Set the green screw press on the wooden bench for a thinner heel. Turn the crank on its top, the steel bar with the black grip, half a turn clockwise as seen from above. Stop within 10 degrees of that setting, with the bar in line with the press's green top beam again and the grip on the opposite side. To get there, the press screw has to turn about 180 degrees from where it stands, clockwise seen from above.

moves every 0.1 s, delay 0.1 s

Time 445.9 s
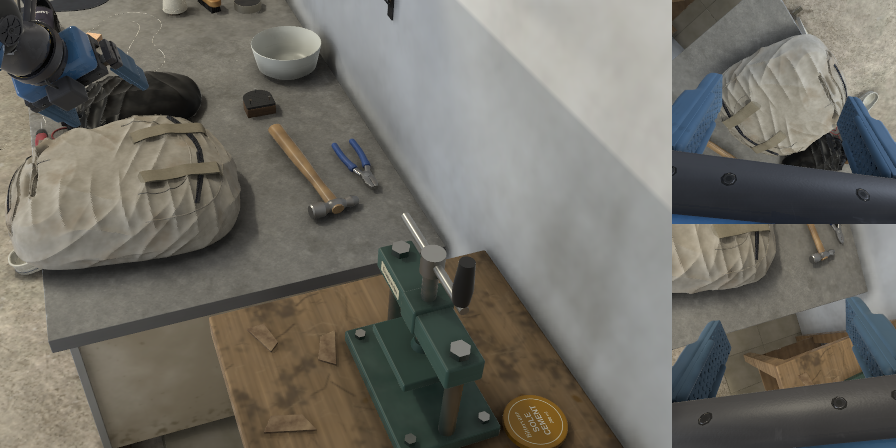C542 R424637461527576559588456516094e376627362 L377630475500600500410500544094e319595425

hold
R506500494501502500500
R517500486502506501500
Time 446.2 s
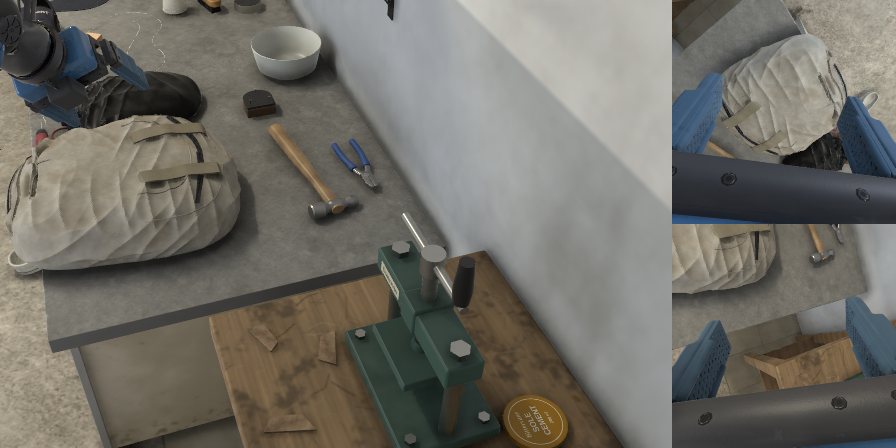C542 R424637460527576559589456516094e376627362 L377630475500600500410500544094e319595425

R527500478503509502500 L500499499
R533501472504511503500
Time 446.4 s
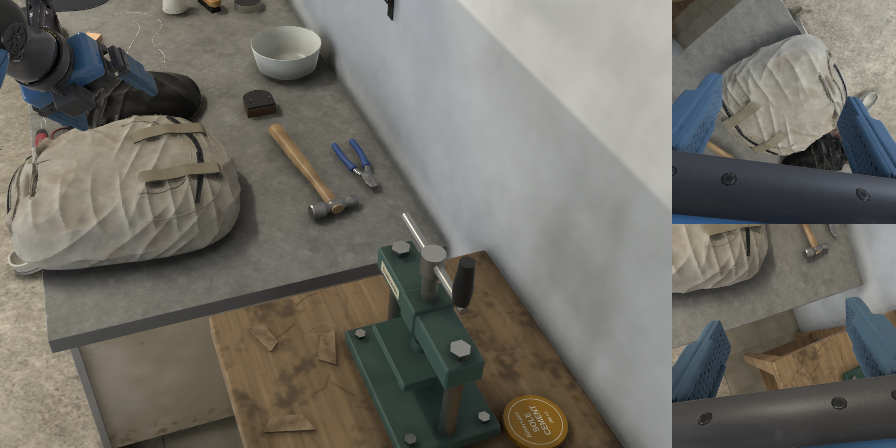C542 R429637457530575559590457510094e376628360 L377630475500600500410500544094e319595425

R537501469505512503500
R538501469505513502500
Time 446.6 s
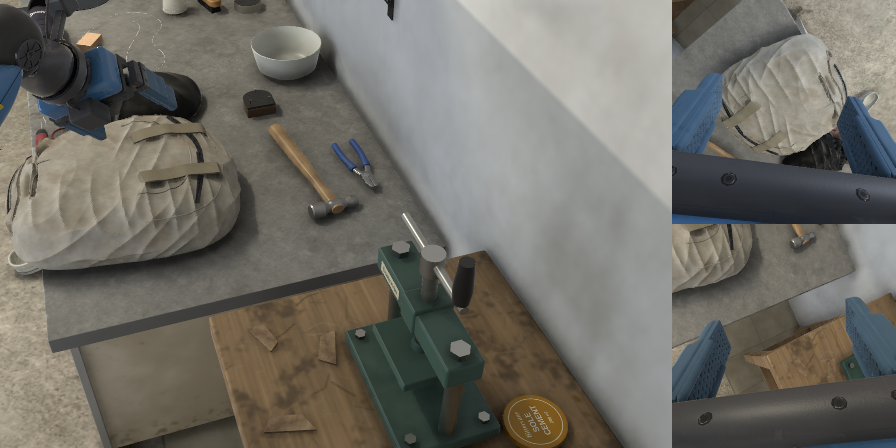C542 R435637452532574559591459503094e377629357 L377630475500600500410500544094e319595425

R537501469505513502500
R537500470506512502500
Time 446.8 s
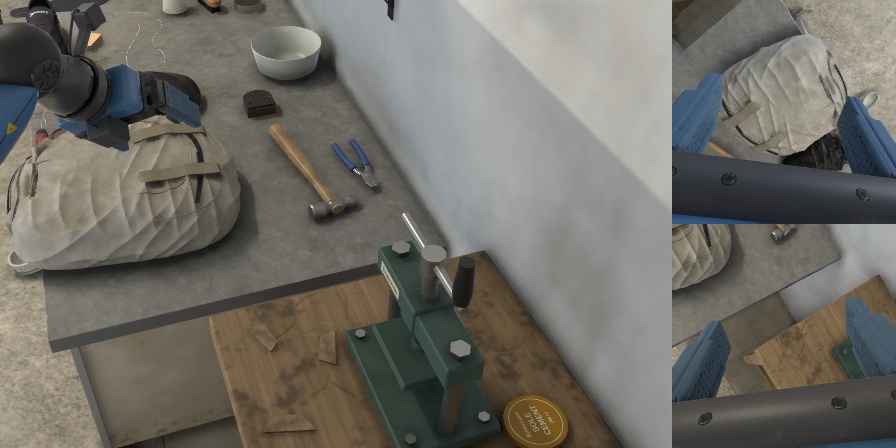C542 R445637443537572558591461490094e378629354 L377630475500600500410500544094e319595425

R537500470506512502500
R538500469506512502500
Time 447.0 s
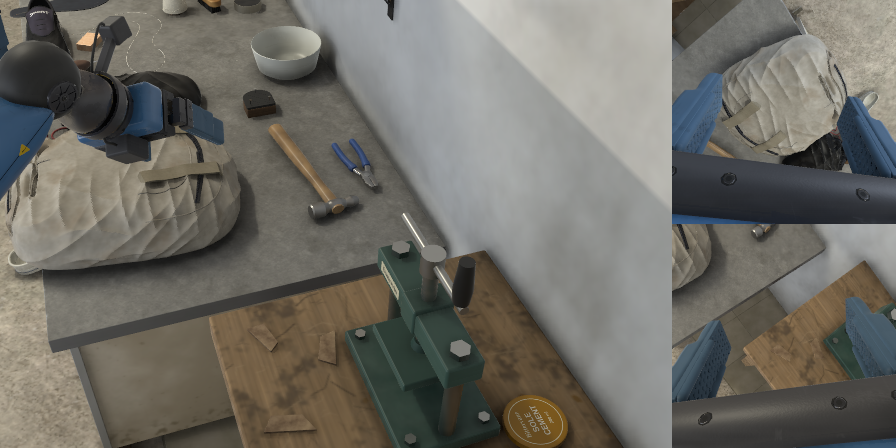C542 R453637437541570558591463480094e379630351 L377630475500600500410500544094e319595425

R538501469506512502500
R537501469507512502500
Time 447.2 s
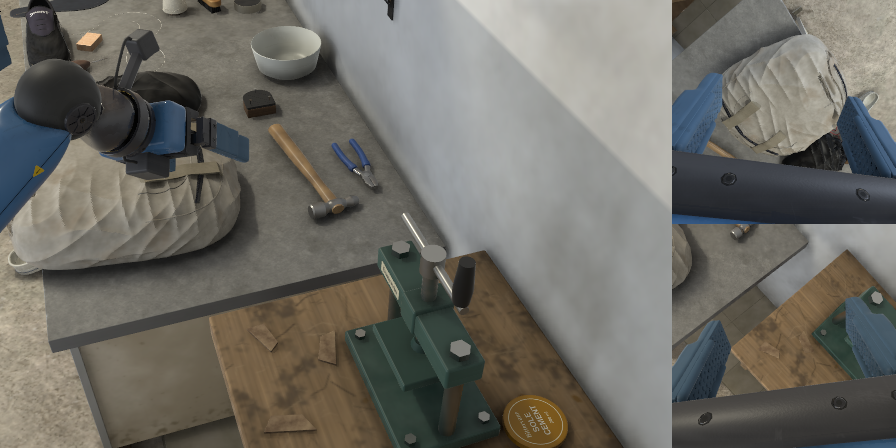C542 R462638430545568557589466470094e381630348 L377630475500600500410500544094e319595425

R537501468507512502500
R537501469507512502500
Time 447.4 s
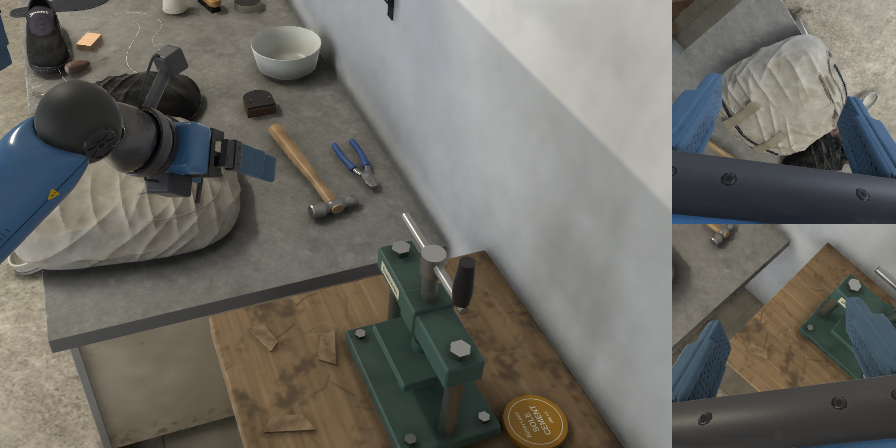C542 R470638423549566557587470460094e382630346 L377630475500600500410500544094e319595425

R537500469507512502500
R537500469507512502500
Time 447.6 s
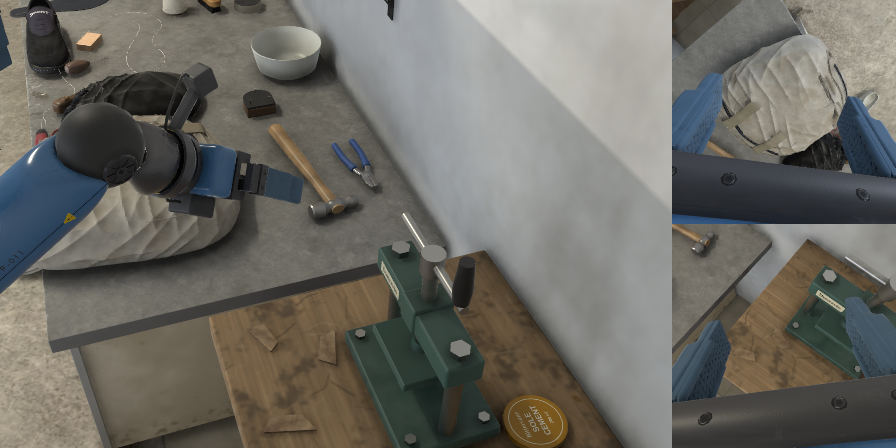C542 R478638416553564556583474451094e384630344 L377630475500600500410500544094e319595425

R538500469508511502500
R537500469508511502500
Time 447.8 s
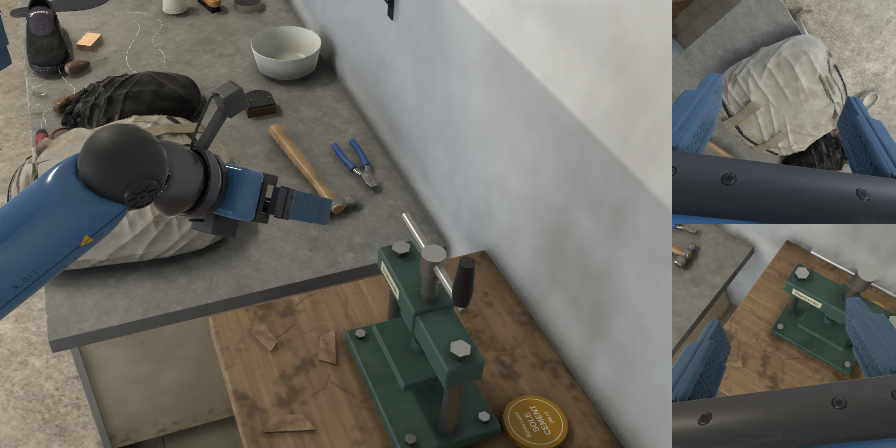C542 R487638409557562554579478442094e386630343 L377630475500600500410500544094e319595425

R537500469508511502500
R537500469509511501500
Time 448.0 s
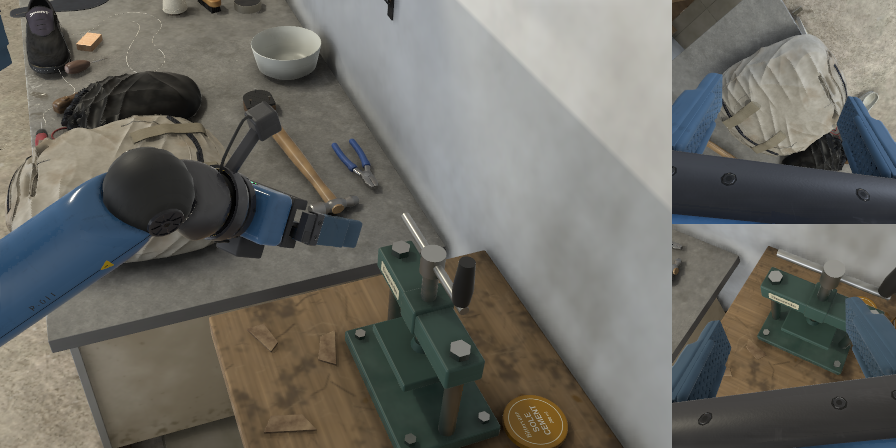C542 R495638402560559553574484435094e389629342 L377630475500600500410500544094e319595425

R537500469509511501500
R537500469509510502500
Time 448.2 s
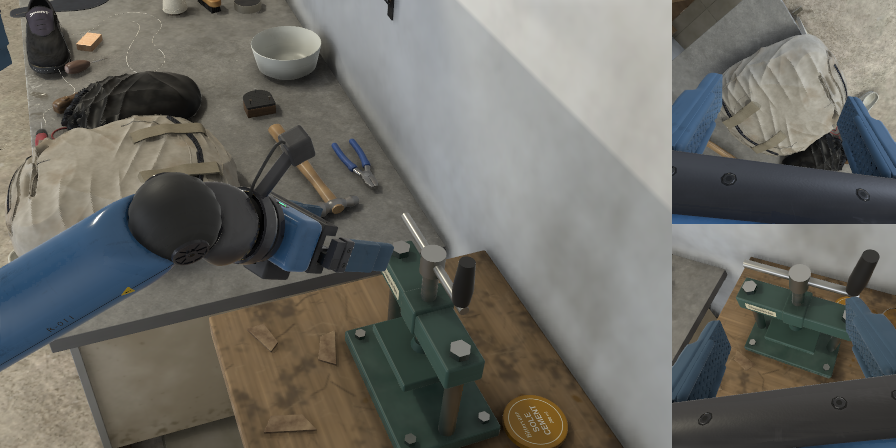C542 R503639395564556552569489428094e392628340 L377630475500600500410500544094e319595425

R533500472508509502500
R528500476506508501500
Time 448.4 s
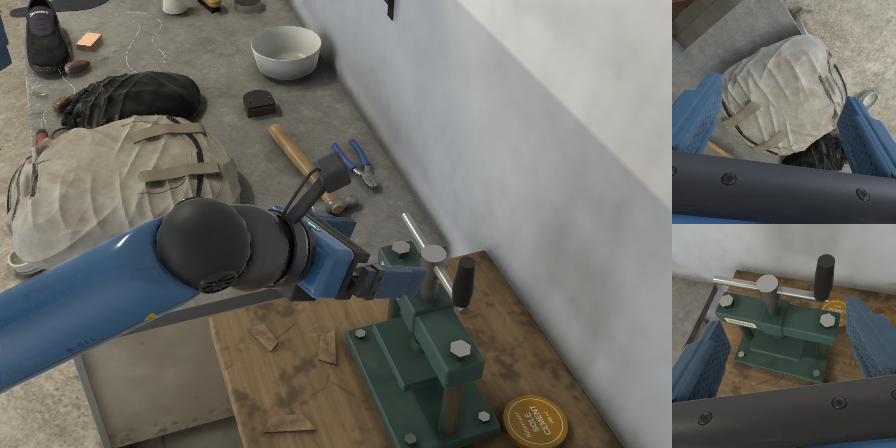C542 R512639389567554552563496423094e396626339 L377630475500600500410500544094e319595425

R518500484504506500500
hold
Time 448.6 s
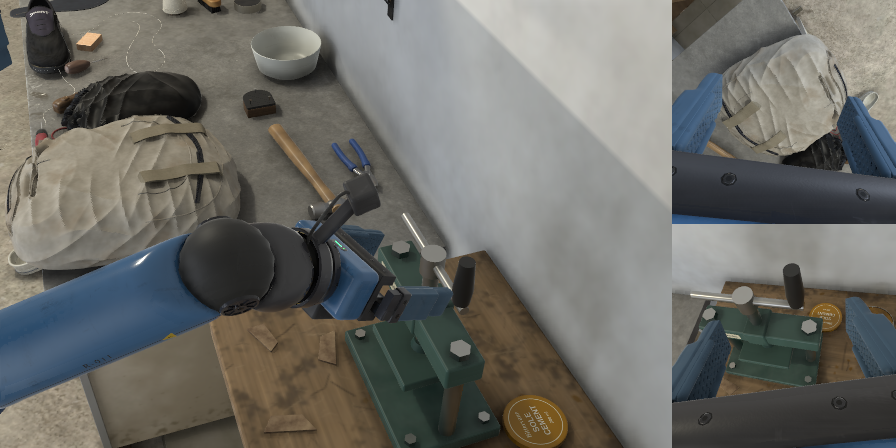C542 R516639385568553550560499420094e400625338 L377630475500600500410500544094e319595425

R500499499
hold
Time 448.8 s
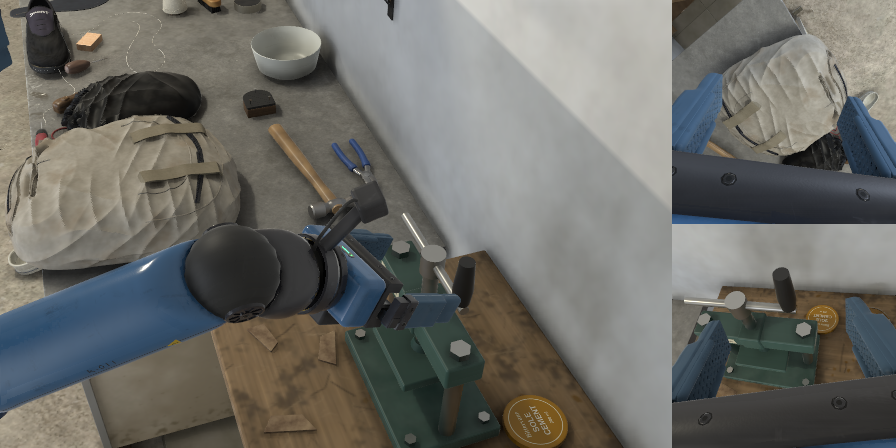C542 R518639383570552550558500418094e401625337 L377630475500600500410500544094e319595425

hold
hold
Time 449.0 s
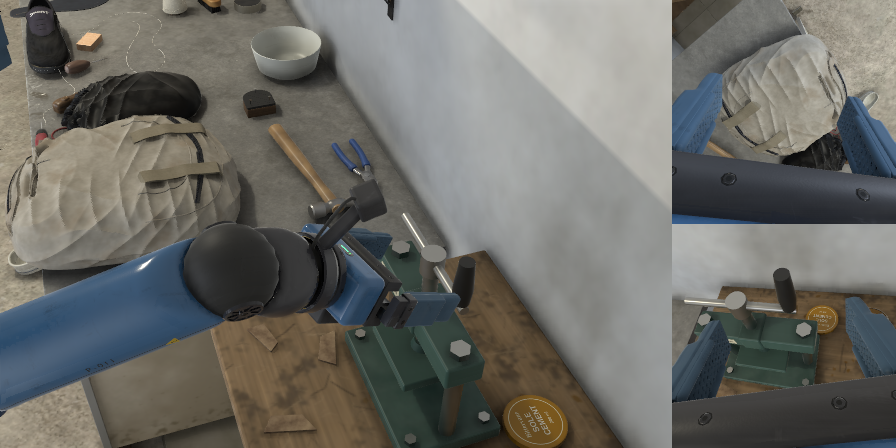C542 R518639383570552549558500418094e401625337 L377630475500600500410500544094e319595425

R510508507500500500485
R521516514500500500470
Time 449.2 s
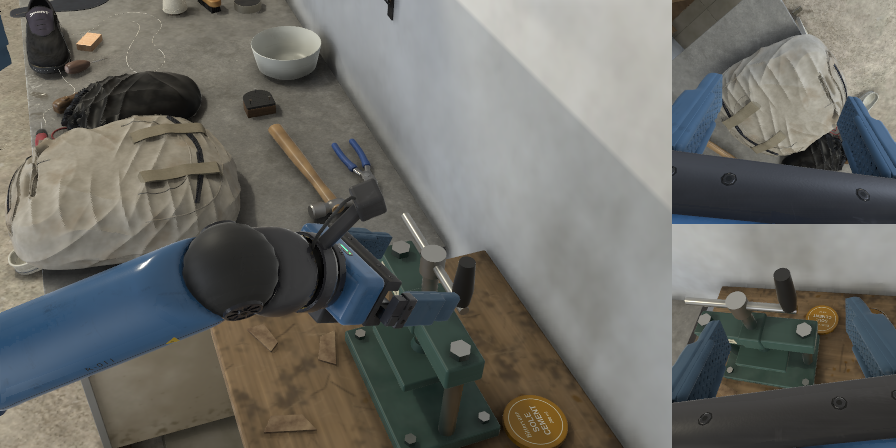C542 R518639384570552549558500418094e400625337 L377630475500600500410500544094e319595425

R528520519
R530521522500500500460
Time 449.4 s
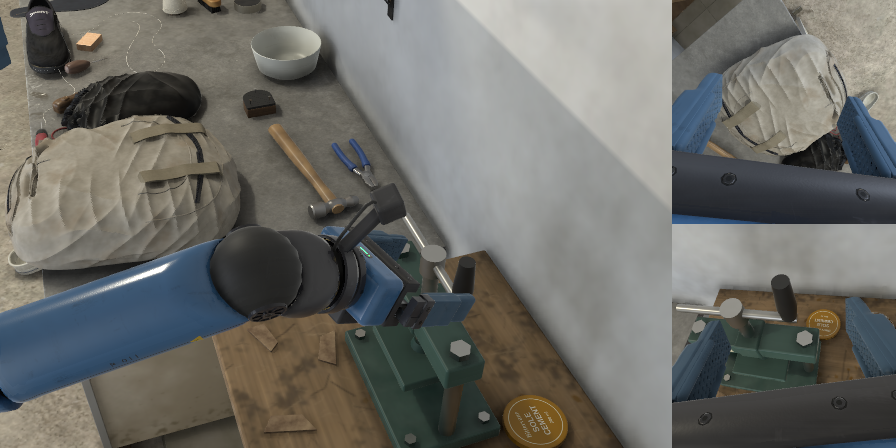C542 R524643387570552549558500418094e404622339 L377630474500600500410500544094e319595425

R528519521500500500463
R524517517500500500471
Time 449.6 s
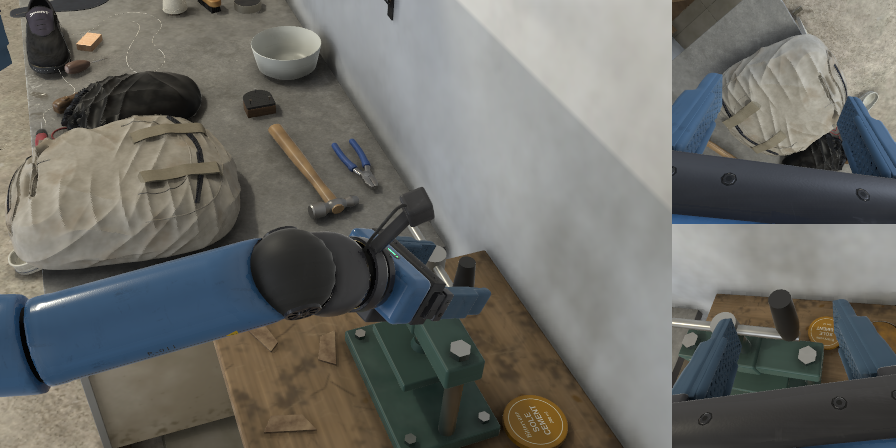C542 R531648392570552550558500419068e411618342 L377630475500600500410500544094e319595425

R517512512
R511507508
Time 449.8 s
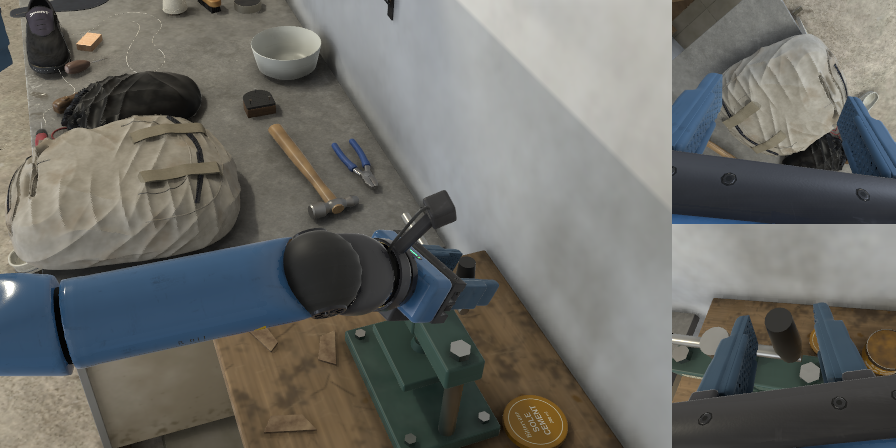C542 R536652396570552550558500419047e417612344 L377630475500600500410500544094e319595425

R505503504
R501501501
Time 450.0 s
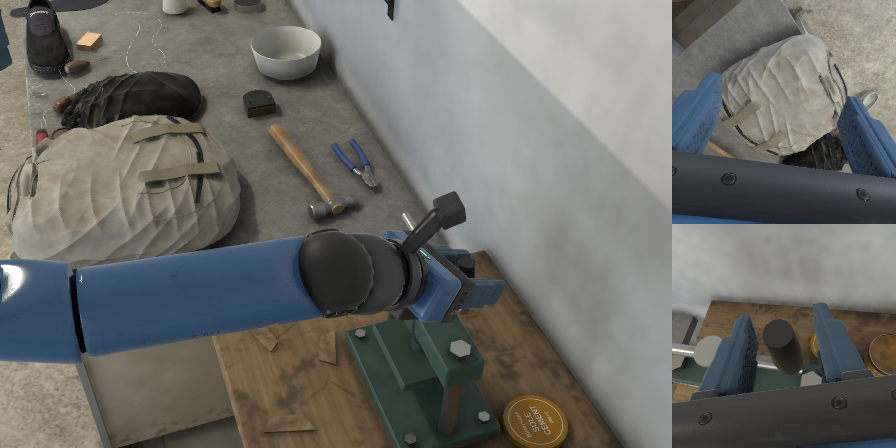C542 R538653397570552550558500419047e421609346 L377630475500600500410500544094e319595425

hold
R500500499500500500460
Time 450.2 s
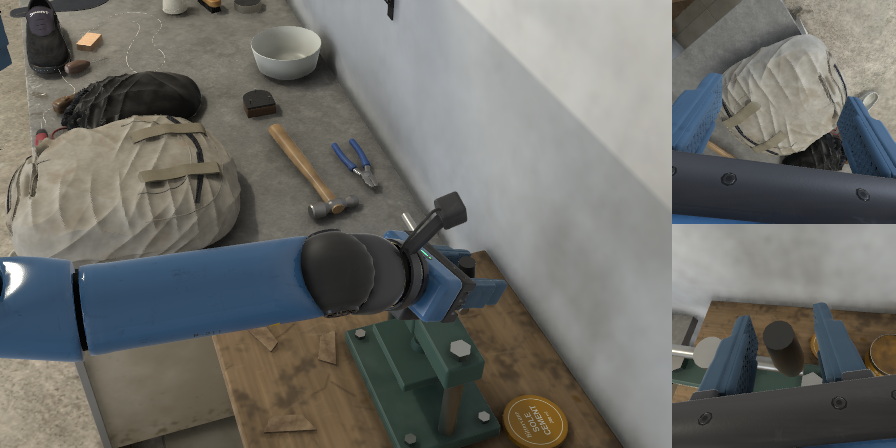C542 R538653397570552550558500418047e421608346 L377630475500600500410500544094e319595425

R500499500500500500460
R500499500500500500460
R500500500500500500460
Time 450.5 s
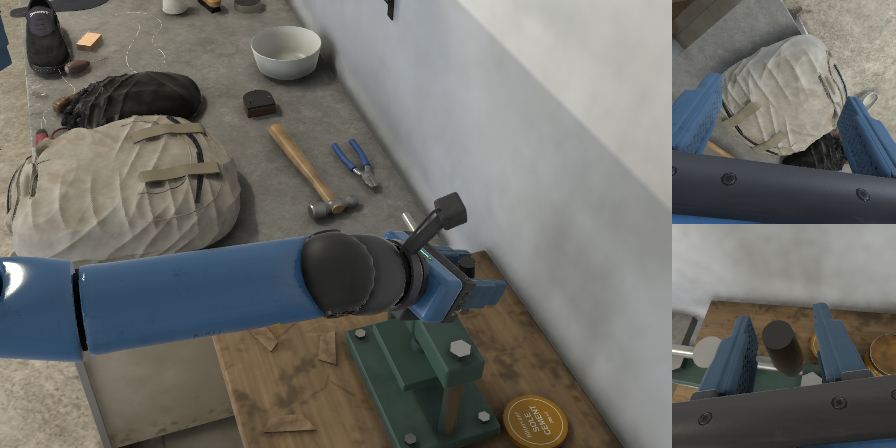C542 R538653397570552550558500418041e421608346 L377630475500600500410500544094e319595425

hold
hold
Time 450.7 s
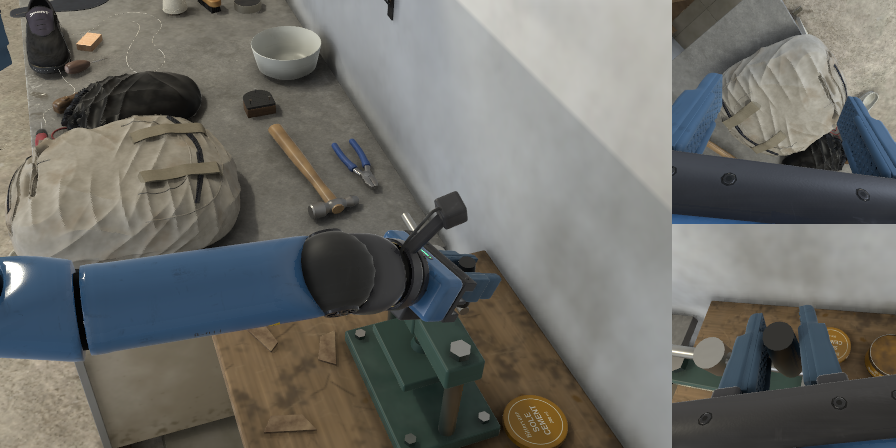C542 R538653397570552550558500419026e421608346 L377630475500600500410500544094e319595425

hold
hold
hold
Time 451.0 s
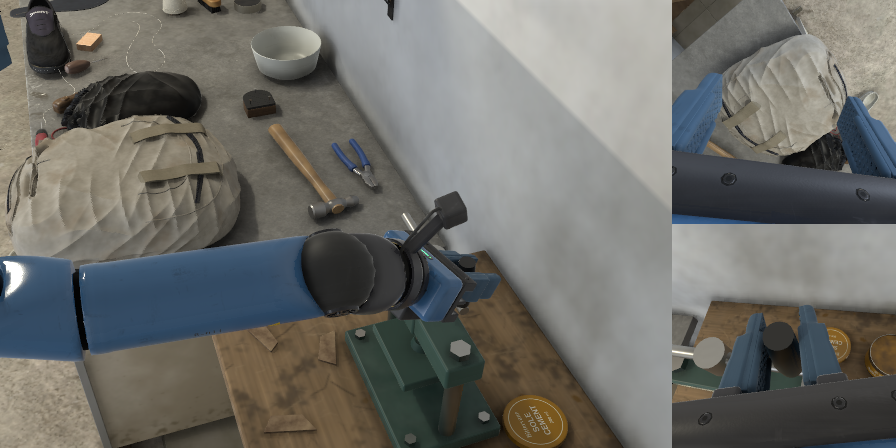C542 R538653397570552550558500419026e421608346 L377630475500600500410500544094e319595425

hold
R495500498
R488500497499499501500
R479501498499497501500
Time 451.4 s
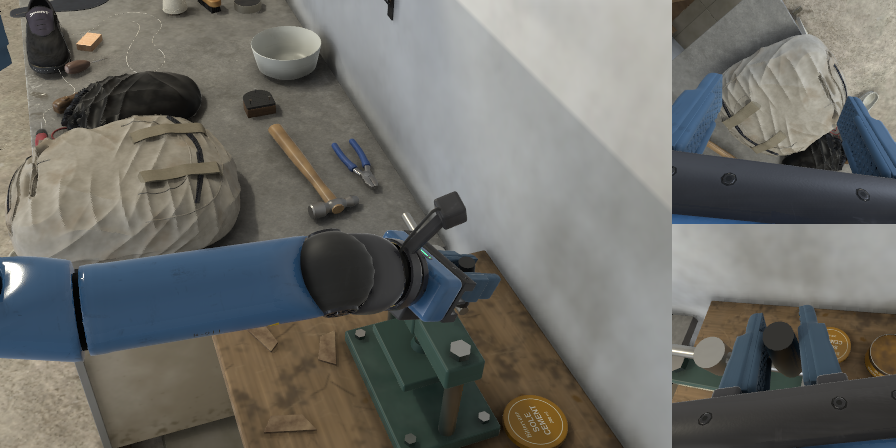C542 R537653397570552549558500418026e421609346 L377630475500600500410500544094e319595425

R472501500499497501500
R469501505499497501500
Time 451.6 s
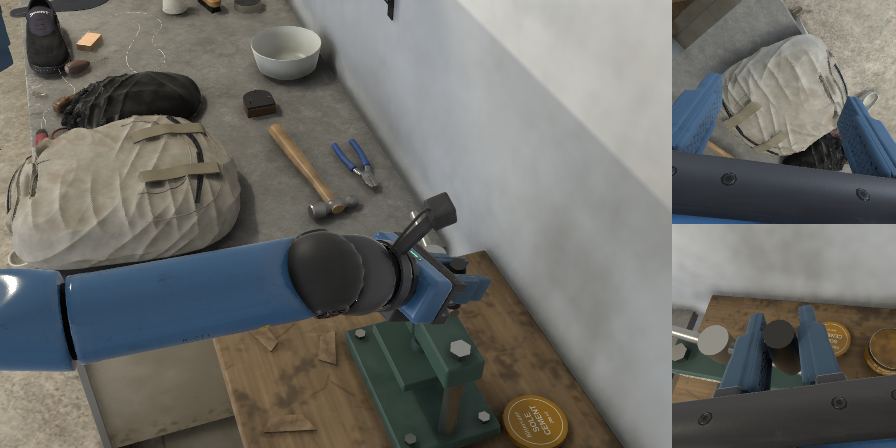C542 R534653396569553550559500419025e417613345 L377630475500600500410500544094e319595425

R468501511499495501500
R468501518499494501500
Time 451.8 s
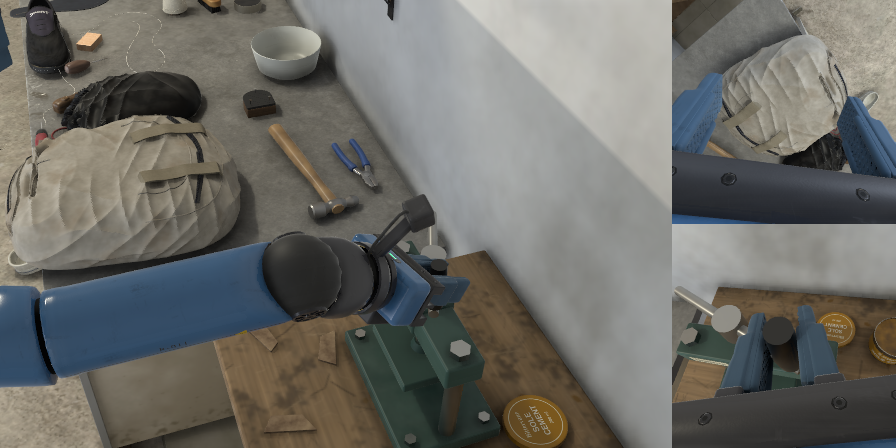C542 R529653396568553550559500419024e411617344 L377630474500600500410500544094e319595425

R471501526499494501500
R476501532499493501500
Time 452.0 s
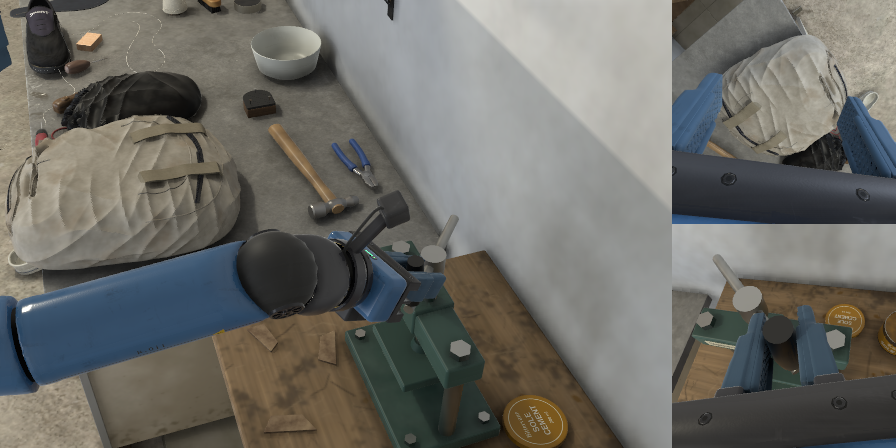C542 R521653398566554552562500422024e407620343 L377630474500600500410500544094e319595425

R481501535499493500500
R501501502500500500500
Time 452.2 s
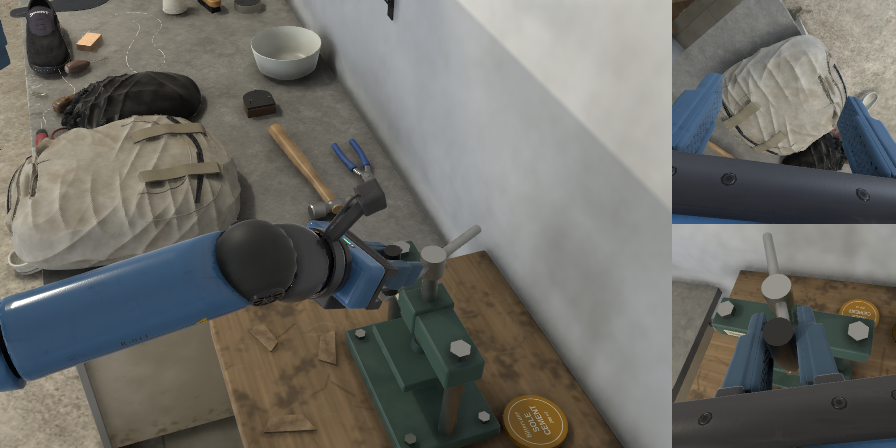C542 R517654402564555554564500423023e404622344 L377630474500600500410500544094e319595425

R502501500
hold
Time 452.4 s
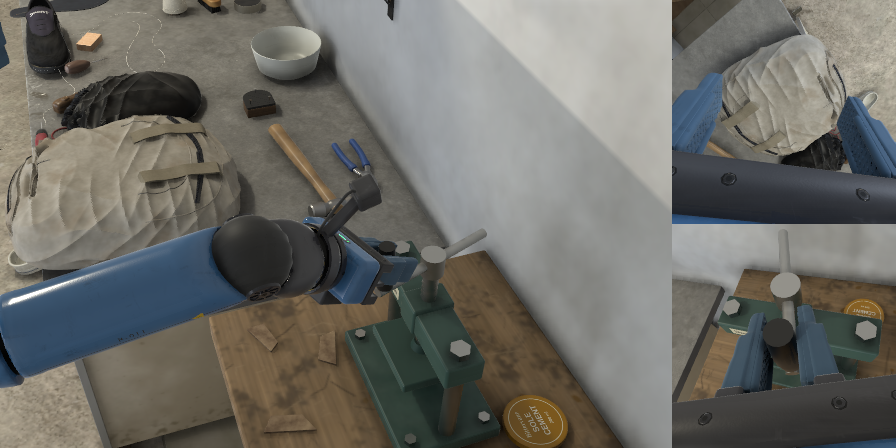C542 R516654403564555554564500423024e403622345 L376630475500600500410500544094e319595425

R502501501 L501500499
R502501500 L501500499
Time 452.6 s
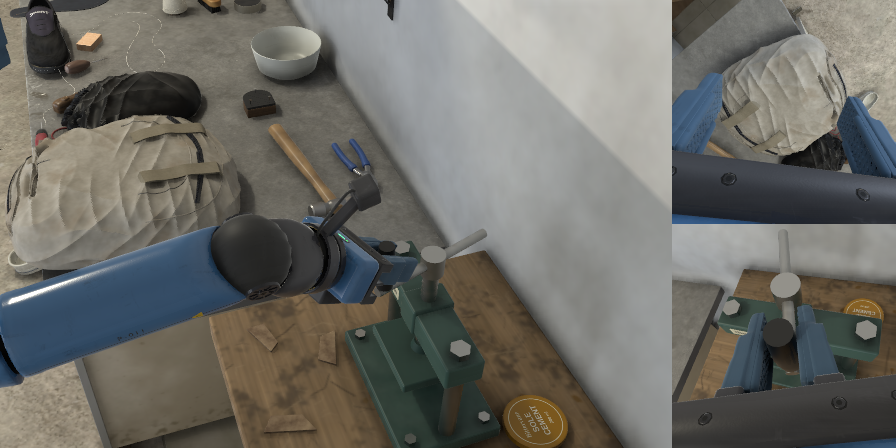C542 R516654403564555554564500423024e403622345 L376630475500600500410500544094e319595425

R502501500500500500505
R501501501500499500500
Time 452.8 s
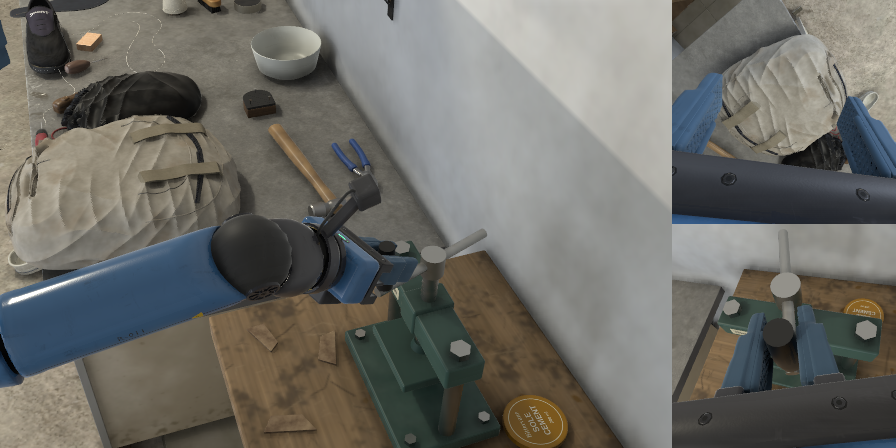C542 R516654403564555554564500423024e403622345 L376630475500600500410500544094e319595425

R500501503
R498501506499498500500
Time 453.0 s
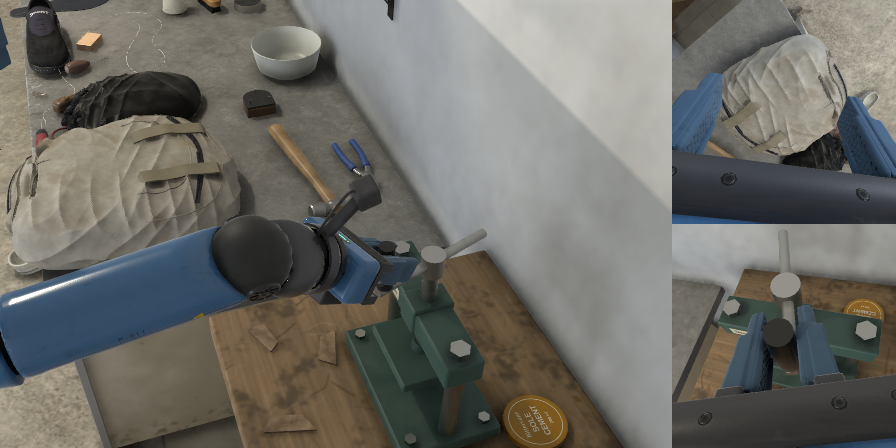C542 R516654403564555554565500424024e404622344 L377630475500600500410500544094e319595425

R497501508499497500500
R496501508 L500500501
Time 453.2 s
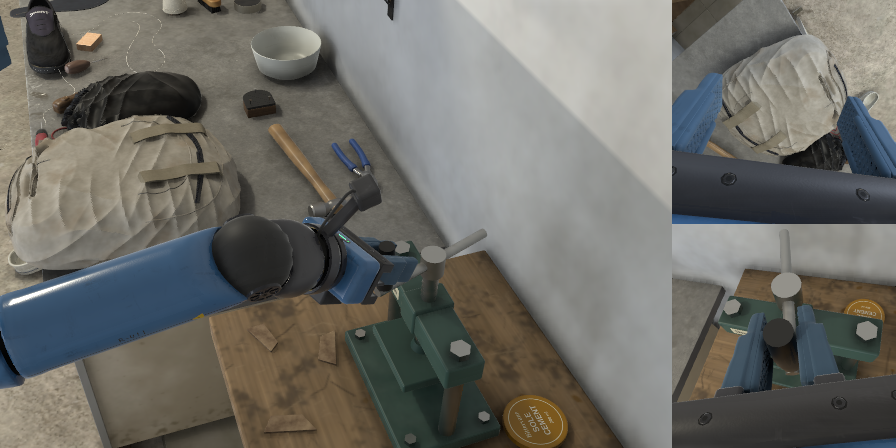C542 R516654404563555555565500424024e404622344 L377630474500600500410500544094e319595425

R496501509500498500500
R497501509500498500500
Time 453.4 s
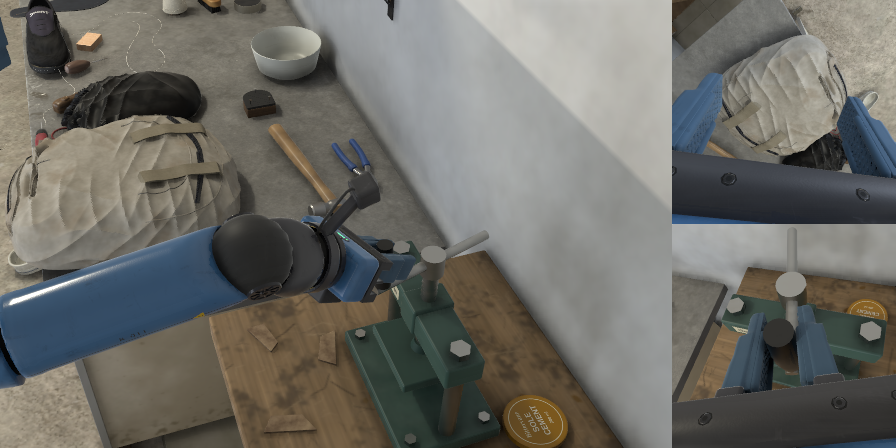C542 R515654405563555555566500425024e403622345 L377630474500600500410500544094e319595425

R497501509500498500500
R497501509500498500500
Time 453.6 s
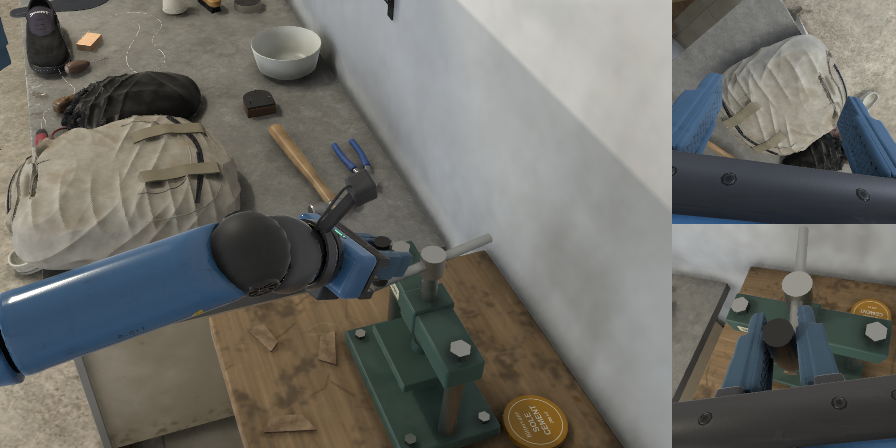C542 R514654406562555556567500426024e403622345 L376630474500600500410500544094e319595425

R498501509500498500500
R498501508500498500500
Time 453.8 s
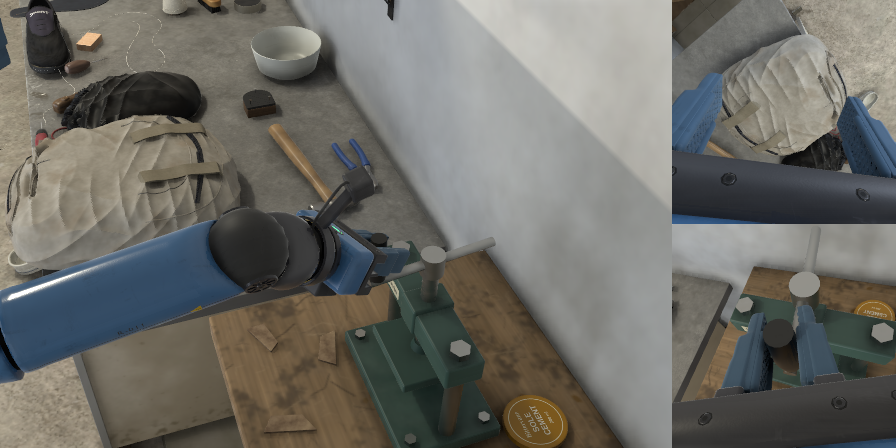C542 R514654407562555556567500426024e403622345 L376630475500600500410500544094e319595425

R499501508500498500500
R499501509500498500500
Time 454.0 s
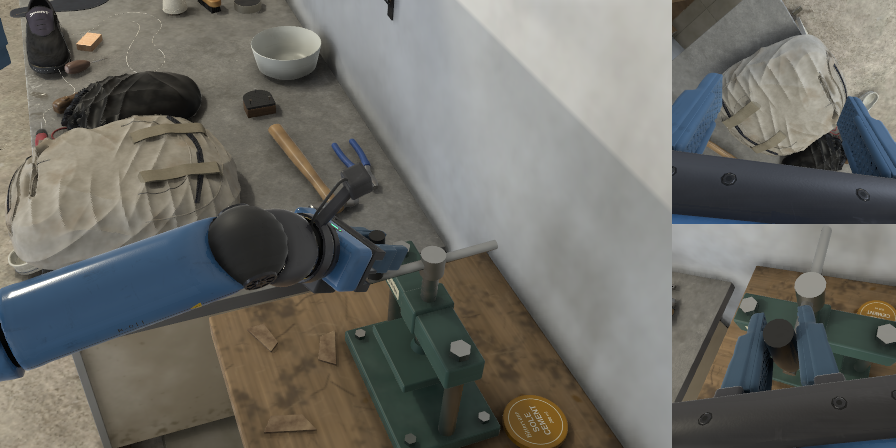C542 R513654408561555557568500427024e403622346 L377630474500600500410500544094e319595425

R499501509
R500501507
